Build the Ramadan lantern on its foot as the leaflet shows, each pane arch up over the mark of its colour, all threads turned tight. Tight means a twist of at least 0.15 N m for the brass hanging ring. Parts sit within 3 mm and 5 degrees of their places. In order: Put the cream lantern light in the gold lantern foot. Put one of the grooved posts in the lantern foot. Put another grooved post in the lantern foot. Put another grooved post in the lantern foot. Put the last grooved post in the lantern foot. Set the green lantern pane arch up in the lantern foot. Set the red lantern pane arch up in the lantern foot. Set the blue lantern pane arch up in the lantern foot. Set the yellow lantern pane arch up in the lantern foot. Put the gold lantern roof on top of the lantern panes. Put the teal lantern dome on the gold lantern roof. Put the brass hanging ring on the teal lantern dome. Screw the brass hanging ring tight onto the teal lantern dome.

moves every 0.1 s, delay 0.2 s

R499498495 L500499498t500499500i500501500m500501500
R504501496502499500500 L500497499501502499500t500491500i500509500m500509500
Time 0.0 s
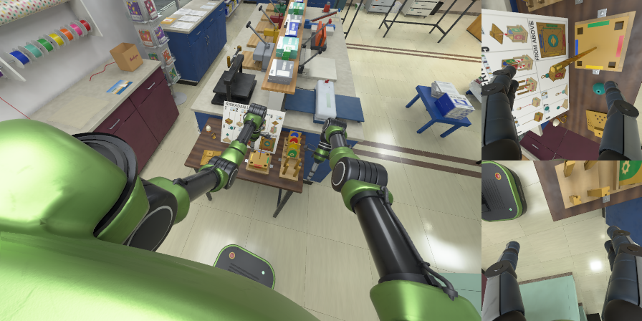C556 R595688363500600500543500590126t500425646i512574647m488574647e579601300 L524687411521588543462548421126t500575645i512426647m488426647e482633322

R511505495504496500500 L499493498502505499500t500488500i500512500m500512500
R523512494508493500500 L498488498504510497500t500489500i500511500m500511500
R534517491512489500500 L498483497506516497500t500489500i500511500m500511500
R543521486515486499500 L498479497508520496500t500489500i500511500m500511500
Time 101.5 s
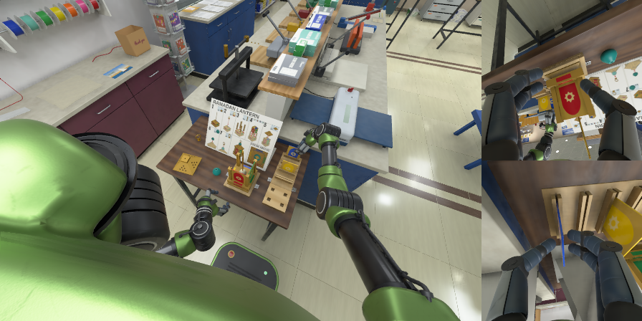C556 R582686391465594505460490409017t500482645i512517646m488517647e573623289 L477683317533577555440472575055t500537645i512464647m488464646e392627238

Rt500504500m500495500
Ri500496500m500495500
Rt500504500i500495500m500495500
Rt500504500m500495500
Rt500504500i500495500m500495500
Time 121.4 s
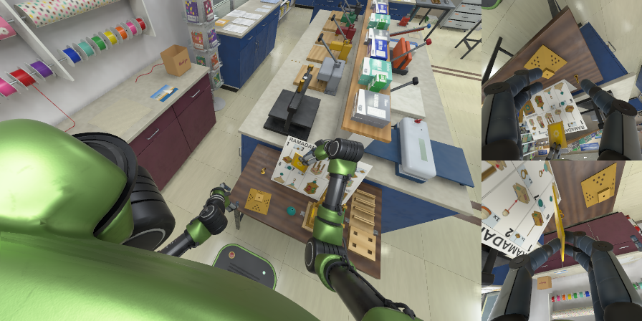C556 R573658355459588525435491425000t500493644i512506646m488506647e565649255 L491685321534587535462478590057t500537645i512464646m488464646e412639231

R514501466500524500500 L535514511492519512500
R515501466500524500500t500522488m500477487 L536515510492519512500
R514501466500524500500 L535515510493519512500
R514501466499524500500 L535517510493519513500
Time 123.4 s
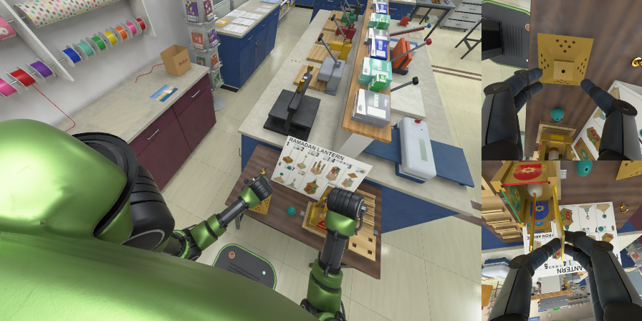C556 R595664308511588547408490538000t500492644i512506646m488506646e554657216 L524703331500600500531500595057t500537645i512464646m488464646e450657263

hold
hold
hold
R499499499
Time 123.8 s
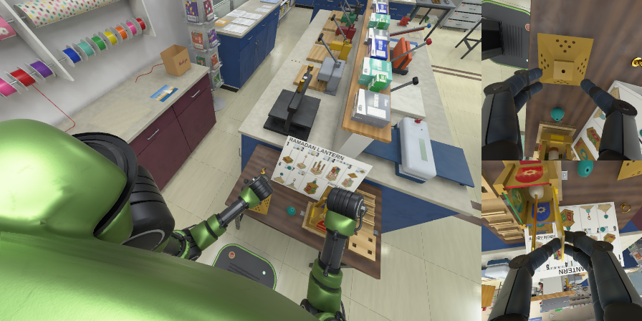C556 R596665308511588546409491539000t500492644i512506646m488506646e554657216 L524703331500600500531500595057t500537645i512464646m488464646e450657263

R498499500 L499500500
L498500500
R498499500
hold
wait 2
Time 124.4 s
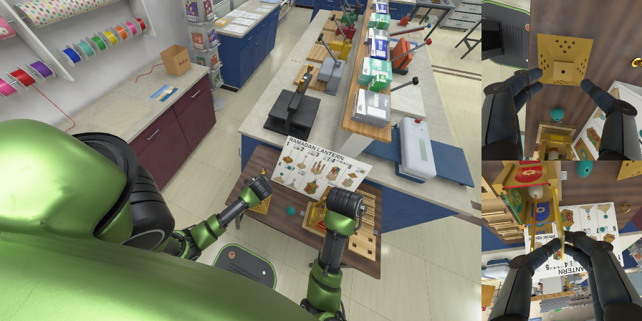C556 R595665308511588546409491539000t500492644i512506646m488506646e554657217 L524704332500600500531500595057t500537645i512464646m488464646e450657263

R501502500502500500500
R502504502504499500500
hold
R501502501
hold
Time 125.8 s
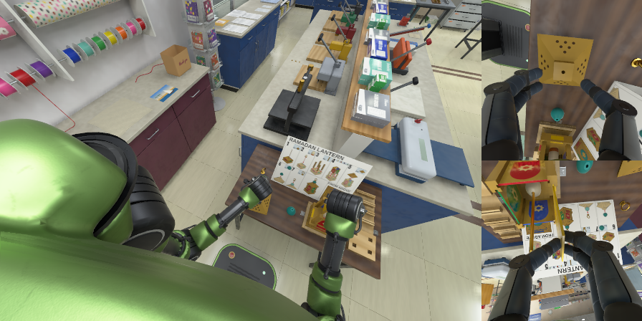C556 R596667309510586549408489538000t500492644i512506646m488506646e553657215 L524704332500600500531500595057t500537645i512464646m488464646e450657263

R499506499
R499506499
R499499499
hold
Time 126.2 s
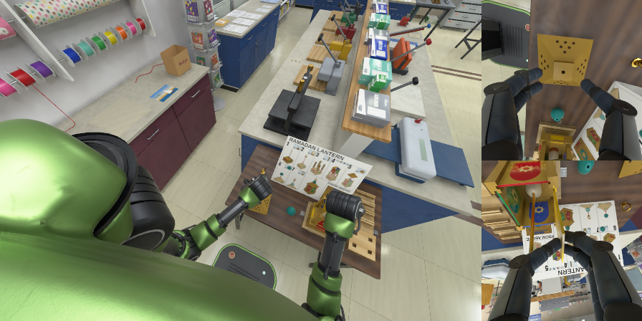C556 R596668309510586549408489538000t500492644i512506646m488505646e554657214 L524704332500600500531500595057t500537645i512464646m488464646e450657263

R500497500
hold
hold
hold
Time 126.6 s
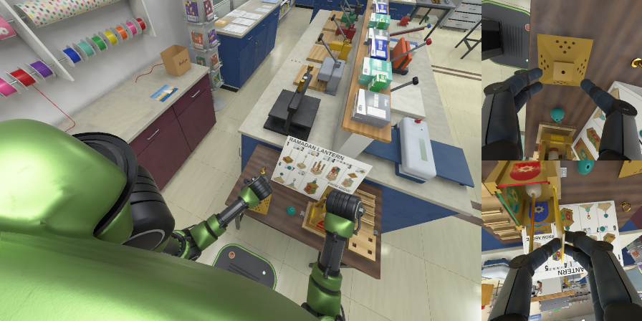C556 R596668309510587549408489538000t500492644i512507646m488505646e553657214 L524704332500600500531500595057t500537645i512464646m488464646e450657263

R499496499
R499493499
R500490499
R500490499
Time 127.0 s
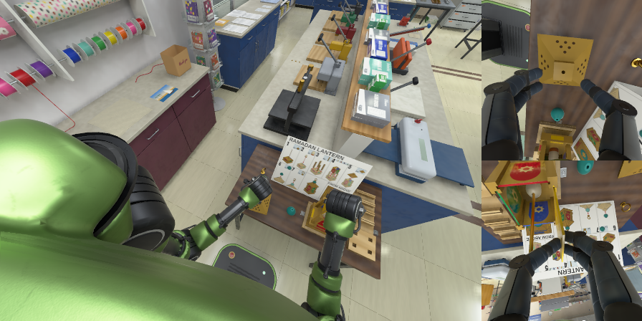C556 R596667309510587549408489538000t500492644i512507646m488505646e554657215 L524704332500600500531500595057t500537645i512464646m488464646e450657263

hold
R499496499
hold
hold
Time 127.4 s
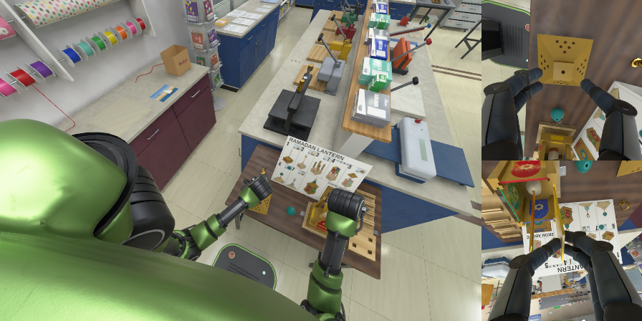C556 R596665309510587549408489538000t500492644i512507646m488505646e554657216 L524704332500600500531500595057t500537645i512464646m488464646e450657263

hold
R500500499500499500500
R500503500499499501500
R500505500498498501500
R499506500498498501500
R499506499
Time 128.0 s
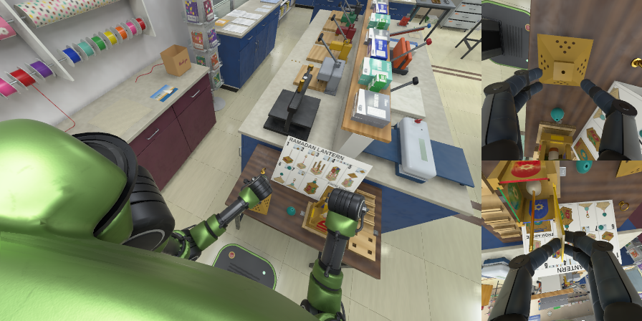C556 R596665309510587549408489538000t500492644i512507646m488505646e554657216 L524704332500600500531500595057t500537645i512464646m488464646e450657263

R499506499499499501500
R499507499
R499507499
R499507499
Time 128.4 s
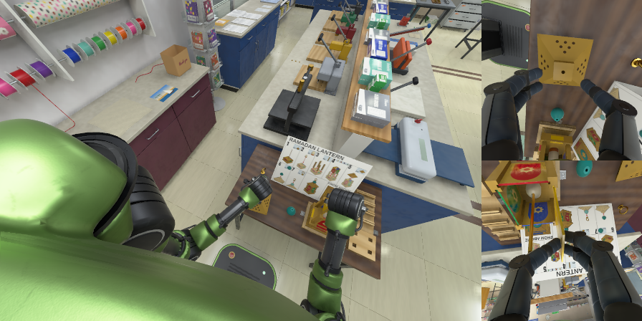C556 R596667309508588547407489536000t500492644i512507646m488505646e554657216 L524704332500600500531500595057t500537645i512464646m488464646e450657263

R500506499
R500504499
Rt500522488i500480489m500478488
hold
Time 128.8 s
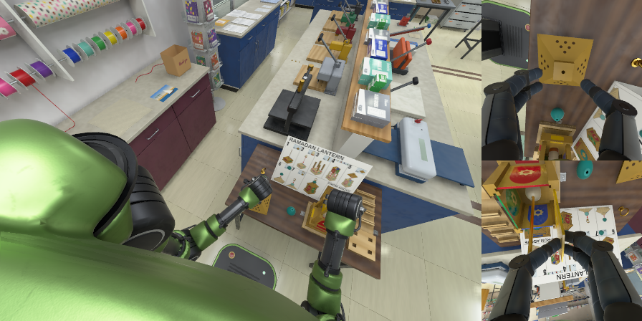C556 R596670309507588547407489536000t500492644i512507646m488505646e554657215 L524704332500600500531500595057t500537645i512464646m488464646e450657263

hold
R499507499
R499516499
R499528499
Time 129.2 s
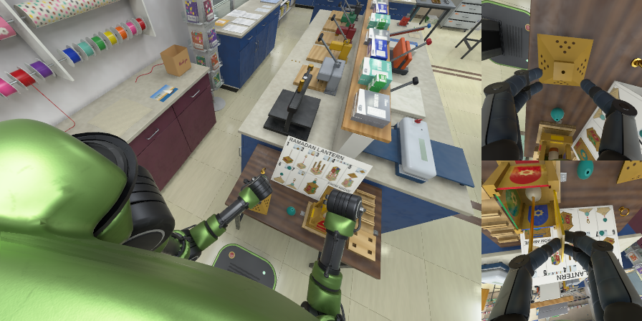C556 R596670309507588547407489536000t500492644i512506646m488506646e554657215 L524704332500600500531500595057t500537645i512464646m488464646e450657263

R499536499500500499500
R499542499
R499543499
R499538499
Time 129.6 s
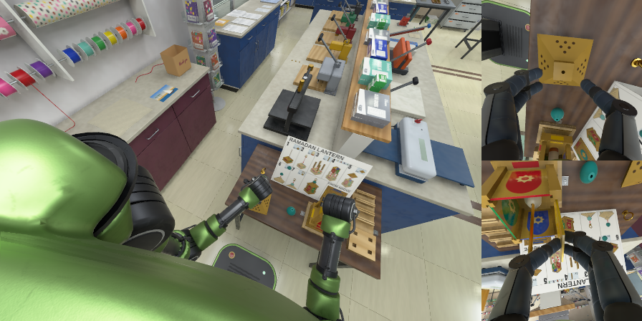C556 R596679309508588547407489536000t500492644i512506646m488506646e553657212 L524704332500600500531500595057t500537645i512464646m488464646e450657263

R500531499
R500522499
R500516499
R499509499
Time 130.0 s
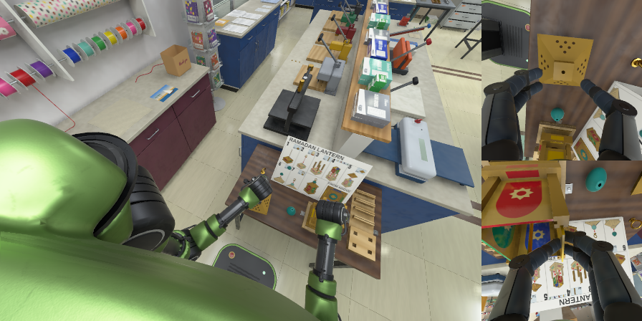C556 R596691309508588547407489536000t500492644i512506646m488506646e552657208 L524704332500600500531500595057t500537645i512464646m488464646e450657263

R499504499
hold
hold
Rt500511495i500489495m500488495
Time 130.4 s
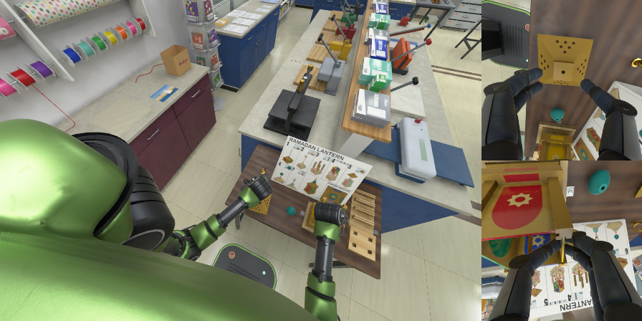C556 R596694309508588547407489536000t500492644i512506646m488506646e551656207 L524704332500600500531500595057t500537645i512464646m488464646e450657263

Rt500499500i500499500m500499500
Rt500499500i500501500m500501500
Rt500498500i500503500m500503500
Rt500497500i500504500m500504500
Rt500493500i500507500m500509500
Rt500493500
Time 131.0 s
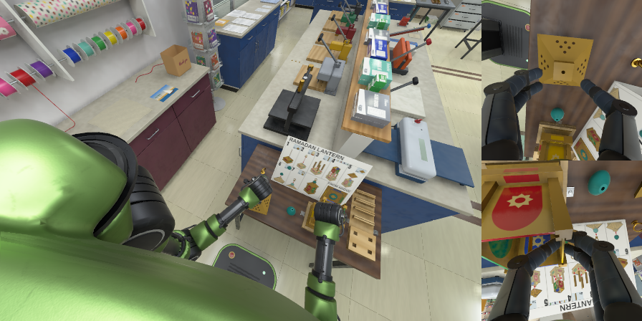C556 R596695309508588547407489536001t500490645i512508646m488508647e551656207 L524704332500600500531500595057t500537645i512464646m488464646e450657263

Rt500496501i500505501
hold
hold
R500495499i500501500 L501504500
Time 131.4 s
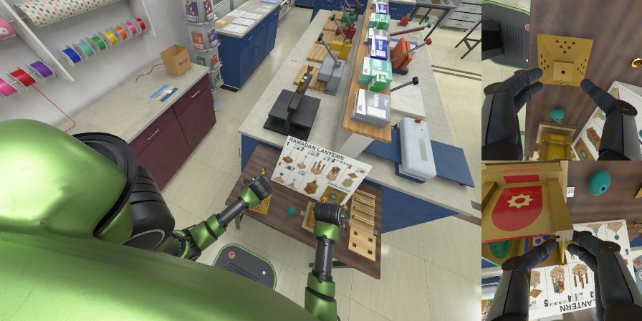C556 R596695309508588547407489536015t500483645i512515646m488516647e551656207 L524704332500600500531500595057t500537645i512464646m488464646e450657263

R500486499 L503512500
R498475496500499499500 L504521500
R496466490500497497500t500499500 L504530500
R491465478500494493500 L502531500
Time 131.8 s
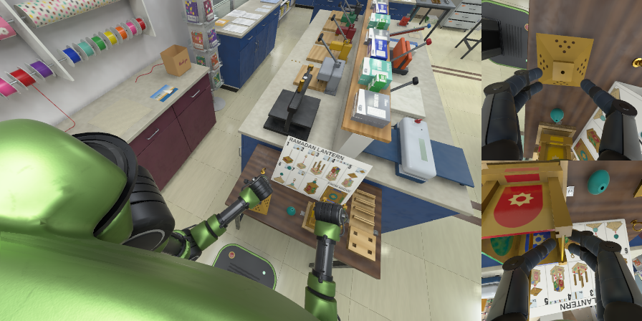C556 R596693309508588547407489536016t500483646i512516647m488516647e551656207 L524706332500600500531500595057t500537645i512464646m488464646e451657263

R486469463501490489500 L501529499
R480476451501487486500 L500520499
R478483443502485484500 L499511498
R477489440503485484500 L499504499
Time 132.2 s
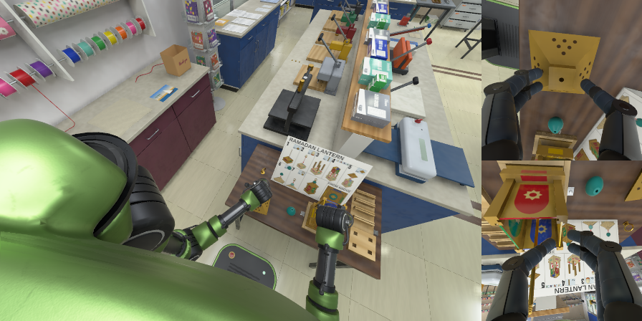C556 R593682301512587548405497530017t500482646i512516647m488516647e550656201 L525715332500600500531501595057t500537645i512464646m488464646e451657263

R477495440504485484500
R478501442504485485500
R479506446504486486500
R483510455504487488500
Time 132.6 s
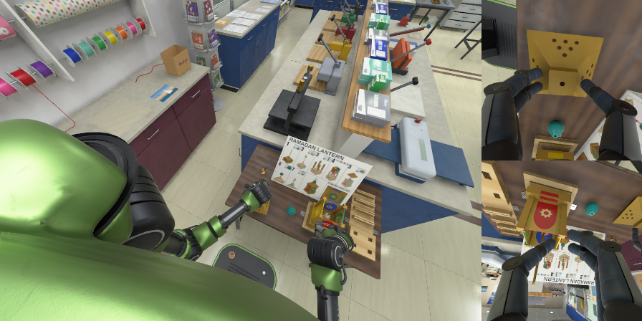C556 R586679283519583553402514514017t500482646i512516647m488516647e550646175 L525717332500600500531500595057t500537645i512464646m488464646e451657264

R488512467503490491500
R493511480502493494500 L500500500
hold
R498503497
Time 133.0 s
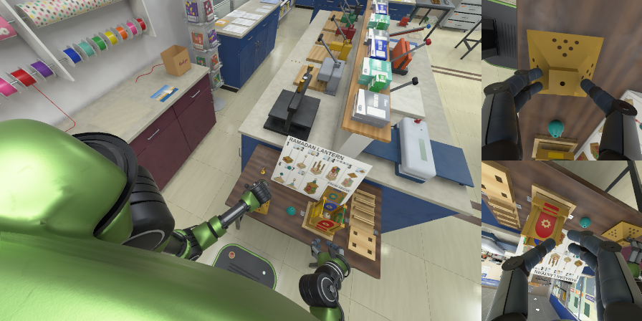C556 R581682270522578559403526501017t500482646i512516647m488517647e565630154 L525717332500600500531500595057t500537645i512464646m488464646e451657264

hold
hold
hold
Lt500496500i500504500m500504500
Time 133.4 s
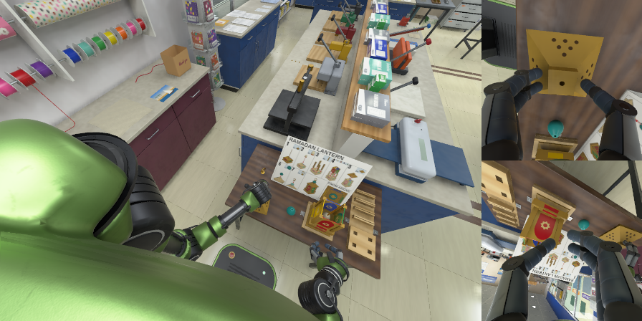C556 R580683268522577559404528499017t500482646i512516647m488517647e571627153 L525717332500600500531500595057t500537645i512464646m488464646e451657264

Li500505500m500505500
Lt500495500i500505500
Lt500496500i500505500m500505500
Lt500496500i500505500m500505500
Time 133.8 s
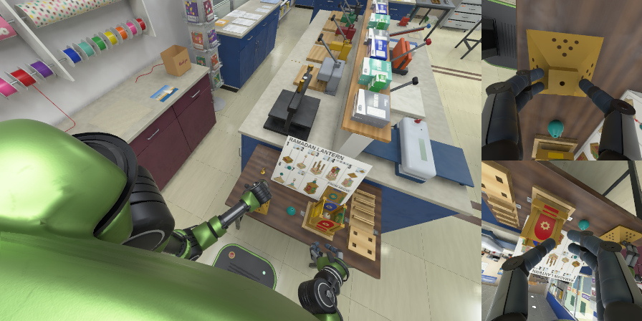C556 R580683268522577559404528499017t500482646i512516647m488517647e571627153 L525717332500600500531500595050t500534645i512467647m488467646e451657264

Lt500496500i500505500m500505500
Lt500496500i500505500m500505500
Lt500496500i500505500m500505500
Lt500499500i500505500m500505500
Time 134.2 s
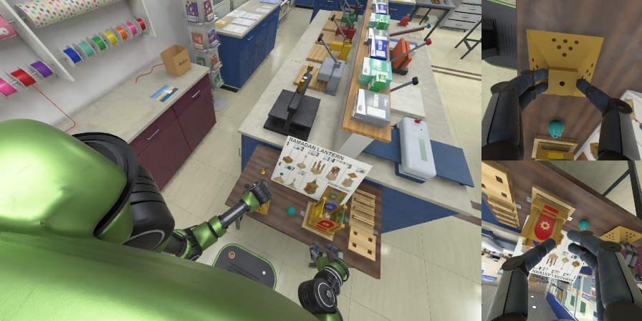C556 R580683268522577559404528499017t500482646i512516647m488517647e571628153 L525717332500600500531500595040t500530645i512472647m488472646e451657264

Lt500496499i500504499m500504499
Lt500485496i500511497m500511497
Lt500475491i500518494m500518494
L500498500t500473489i500520493m500520493
L500489500t500473489i500522492m500522492
L501478499
L505461498500501499500
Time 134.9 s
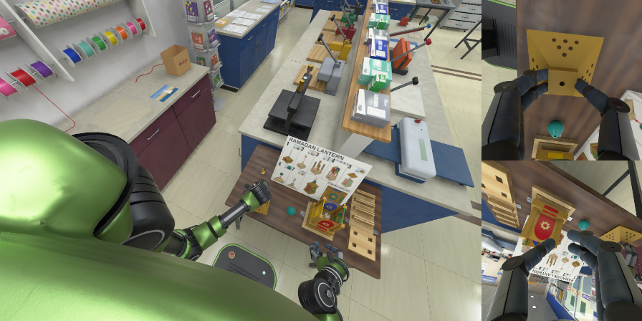C556 R580683268522577559404528499017t500482646i512516647m488517647e571628153 L525717332500600500531500595034t500526644i512475646m488475646e451657264

L510447496
L518437493500502500500
L526435490500502500500
L533436488500503500500
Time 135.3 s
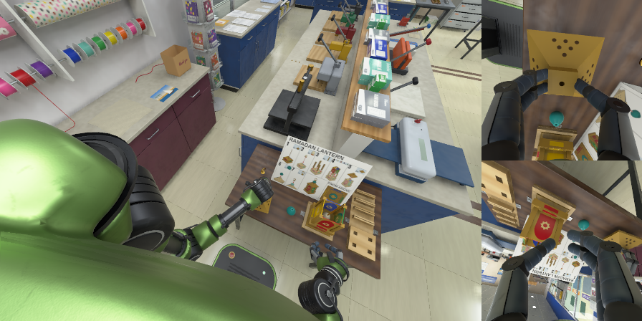C556 R580683268522577559404528499017t500482646i512516647m488517647e571627153 L527708332500600500531500595034t500526644i512475646m488475646e452657264

L538439486
L542442485500502500500
L546445484500502500500
L549447483500502500500
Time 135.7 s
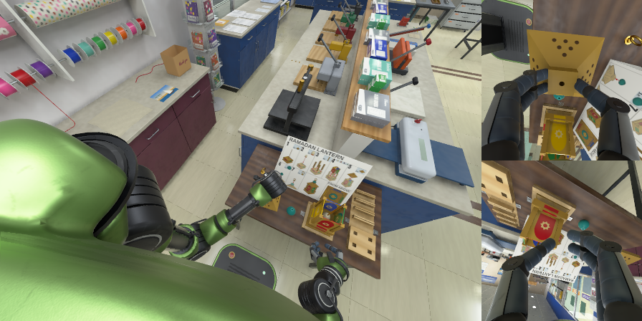C556 R580683268522577559404528499017t500482646i512516647m488517647e571628153 L536687328500600500534500594034t500526644i512475646m488475646e459657269

L550449482500502500500
L552451481499502500500
L553454480499502500500
L555455480500502500500
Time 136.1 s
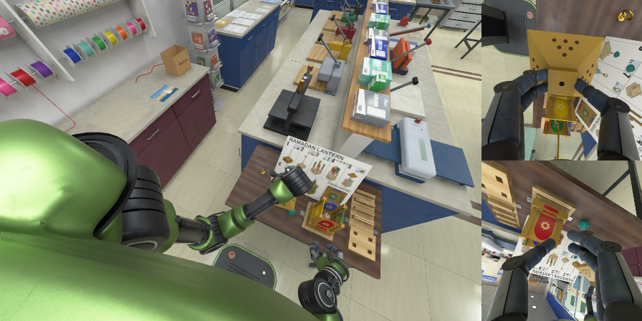C556 R580683268522577559404528499017t500482646i512516647m488517647e571628153 L552670323500600501536499593034t500526644i512475646m488475646e475655276

L556458479500503500500
L557460479
L558462478499502499500
L559464478500502499500
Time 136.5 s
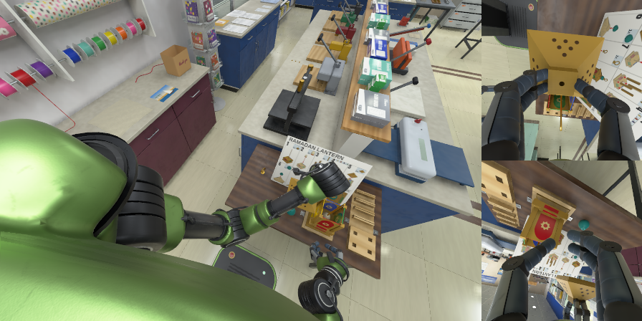C556 R580683268522577559404528499017t500482646i512516647m488517647e571628153 L570656317500600501538500593034t500526644i512475646m488475646e494648279

L561467478500502499500
L563472477500503499500
L564478477
L561491477500502499500
